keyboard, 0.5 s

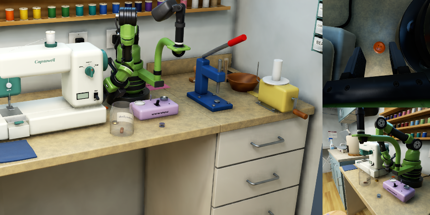R -183 721 1961, -46 77 44, 69 0 72, 47. Camera 781, 1 36 93, 100 -4 0

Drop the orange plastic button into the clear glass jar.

> a13 f31 w14
